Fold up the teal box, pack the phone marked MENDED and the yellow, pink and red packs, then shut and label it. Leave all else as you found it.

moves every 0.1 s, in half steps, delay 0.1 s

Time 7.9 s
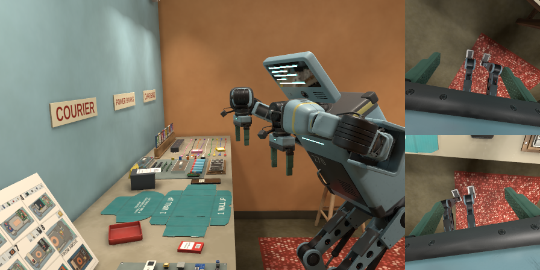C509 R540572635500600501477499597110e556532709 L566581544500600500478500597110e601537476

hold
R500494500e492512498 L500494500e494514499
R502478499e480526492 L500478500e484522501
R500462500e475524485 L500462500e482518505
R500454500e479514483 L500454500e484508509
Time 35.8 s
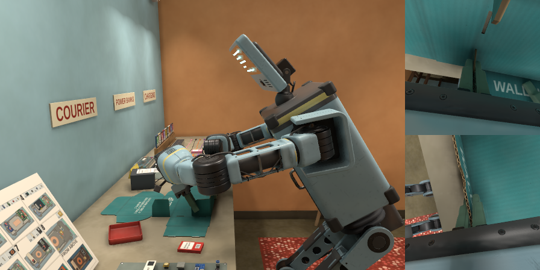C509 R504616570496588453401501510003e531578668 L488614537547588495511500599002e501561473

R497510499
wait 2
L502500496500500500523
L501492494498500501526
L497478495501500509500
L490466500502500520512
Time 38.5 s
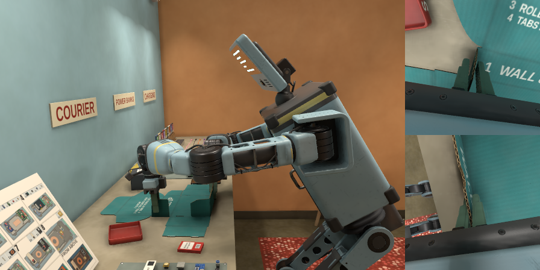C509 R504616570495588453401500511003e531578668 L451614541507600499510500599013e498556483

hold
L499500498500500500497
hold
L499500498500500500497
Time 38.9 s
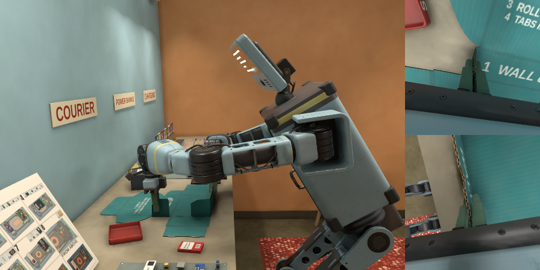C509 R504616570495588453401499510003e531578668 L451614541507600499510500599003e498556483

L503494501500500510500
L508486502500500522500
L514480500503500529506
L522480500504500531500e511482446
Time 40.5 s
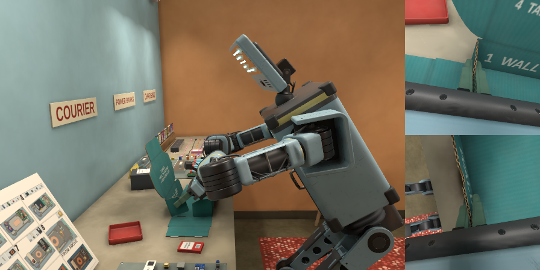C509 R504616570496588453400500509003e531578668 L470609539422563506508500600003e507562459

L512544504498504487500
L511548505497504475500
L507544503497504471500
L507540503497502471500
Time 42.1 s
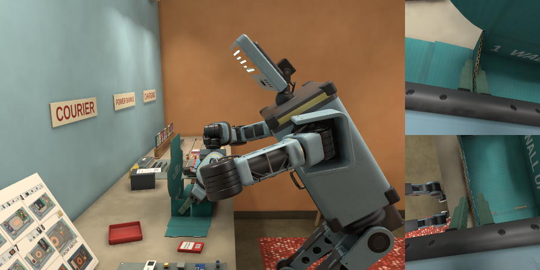C509 R503597586495583444400500509011e541569683 L473615539435576506509500600003e507561459

R456488601490500500496
R444504602490500500500
R430514592493500500497
R417520580
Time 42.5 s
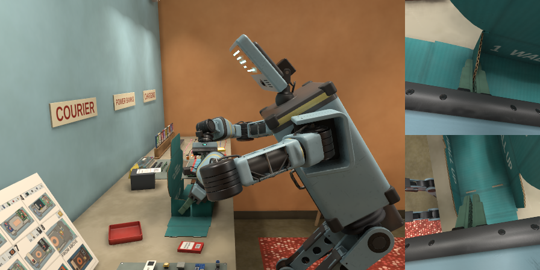C509 R492597607495579439400500509000e551567690 L473615539436576506509500600002e507561459

R403526560498500501500
R398532542e454506466
R400538521
R411542501503500501500
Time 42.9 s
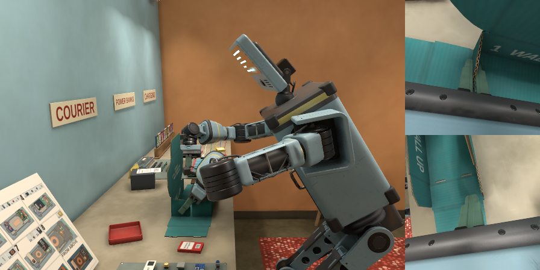C509 R471603617495578438400501509000e543569684 L473615539436576506509500600002e507561459

R438548475
R468548454
R488540455
R497526468
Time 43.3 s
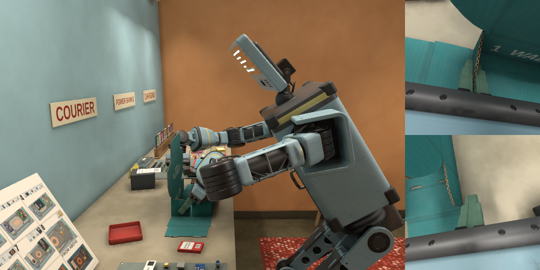C509 R463612610495579438400501509000e535573675 L473615539436576506509500600002e507561459

R500514483
hold
hold
hold
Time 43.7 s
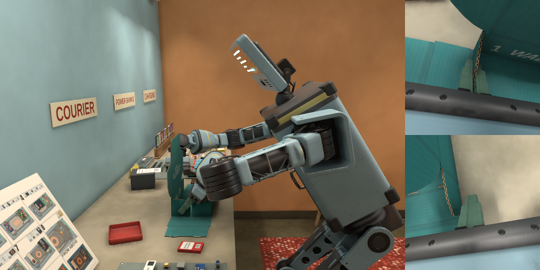C509 R464613607495579439400500509000e535574675 L473615539436576506509500600002e507561459

hold
hold
R496504501
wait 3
R522502507503506508500
R548504510506514515500
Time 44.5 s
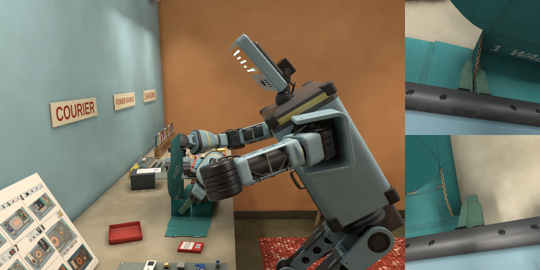C509 R464613607494579439400499509000e537574677 L473615539436576506509500600002e507561459

R557504504510516522500
R551502489517514525500
R543498475520514522500
R541496464522514521500
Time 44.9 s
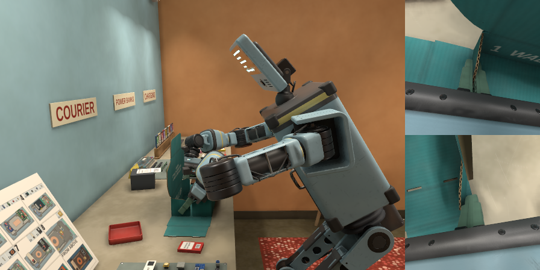C509 R475614607474582449404481519000e547574686 L473615539436577506510500600003e507561459

R532494456525514519500e483494490
R523492450527514518500
R510492447527514515500
R502494450527516511500
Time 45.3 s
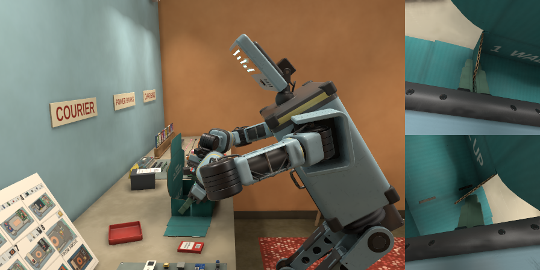C509 R482612598457584468410463524000e541574680 L473615539436577507510500599002e507561459

R491496455525520507500
R483500458521524505500
R477502463517526503500
R472502466513526501500
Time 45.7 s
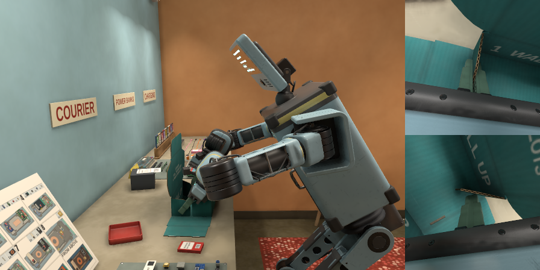C509 R480611588449585490417454531000e528575665 L473615540436577507510500599002e507561459

R466500472506528498500
R464500479499528498500
R478500489497518499500
R491502497
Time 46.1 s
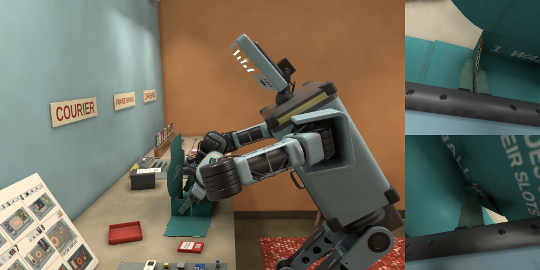C509 R473611583449586503424453546000e522576654 L473615539436577506509500600003e507561459

L499522498500502500500
hold
hold
R505494507497506495500
R516484513493514490500
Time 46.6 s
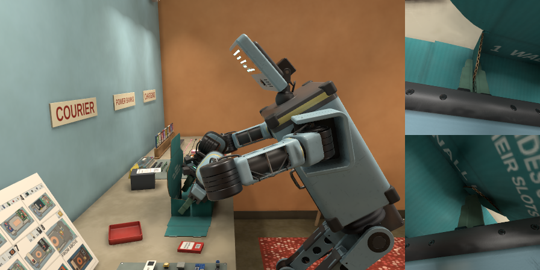C509 R473610583449586503425454547000e522576654 L473615539436576506510500600002e507561459

R530468526489524484500
R542452536487532477500e500470524
R554448543483540473500e499442540
R568452543481544469500e504432548
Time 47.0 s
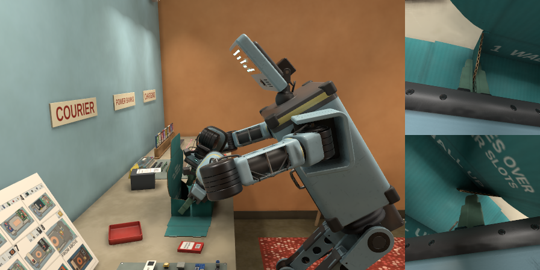C509 R481602589461592504431468565000e522569659 L473615539436576506510500600002e507561459

R586470540480548468500e517438559
R599486538479548466500e528446561
R603500536480546468500e538466566
R598512532481542469500e544494557
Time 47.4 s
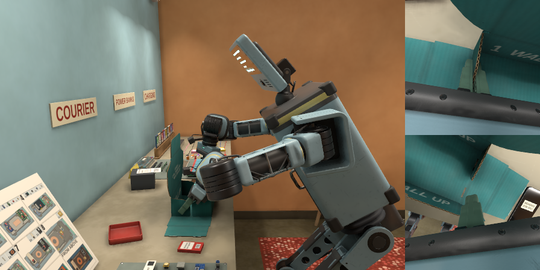C509 R500597597484599499453493588000e528559672 L473615539436576506510500600002e507561459

R575530524486532476500
R549548517490522482500
R521562510495512489500
R505566504498506494500
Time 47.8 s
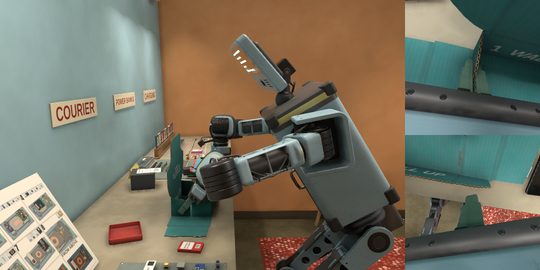C509 R514604602498600492473507596000e536564679 L473615539436576506510500600002e507561459

R497552502
R491534501
R468516510500504500500
R445506516499510498500
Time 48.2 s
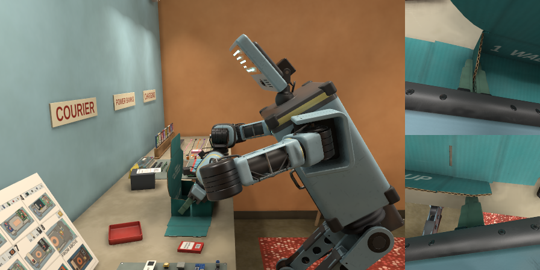C509 R513613602499600492475508596000e537568679 L473615539436576506510500600002e507561459

R438500509499514498500
R441500495499514498500
R444500478500514500500e469494470
R447500466500514500500
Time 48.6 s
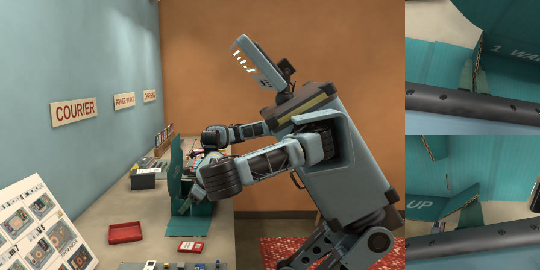C509 R501614603500600491484509598000e533568675 L473615539436576506510500600002e507561459

R459500451500514500500
R472500442500512500500
R486500441500512500500
R499500450500514500500
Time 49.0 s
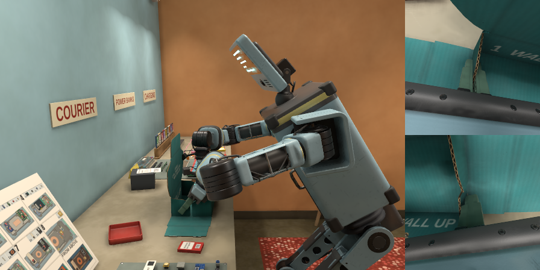C509 R493614593499600491494509599000e525569665 L473615539436576506510500600002e507561459

R511502453500514500500
R522502455501514497500
R533502463501512497500
R534502472499512498500
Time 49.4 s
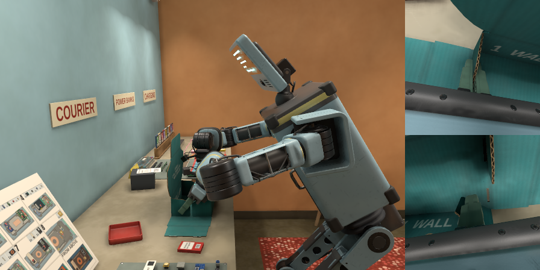C509 R497614583500600492504508600000e522570658 L473615539436576506510500600002e507561459

R521502485
hold
hold
R492492506
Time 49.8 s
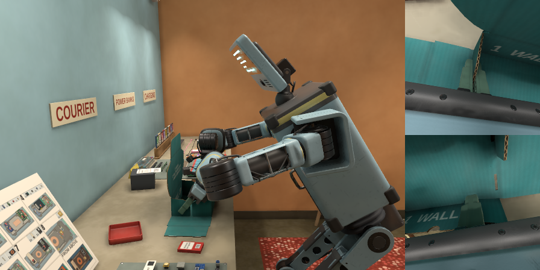C509 R500614580499600491509509599000e522571658 L473615539436576507510500599003e507561459

R481480515
R471456528503500501500
R469438539e499454523
R472432554503500501500
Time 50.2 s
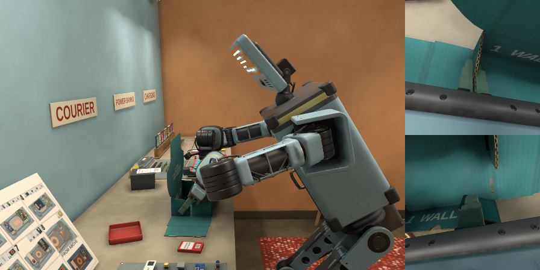C509 R496607584499600492509508599000e522565660 L473615539436576507510500599002e507561459

R480440570504500499500
R486464588504500499500
R490490602504500499500
R493516609506500498500
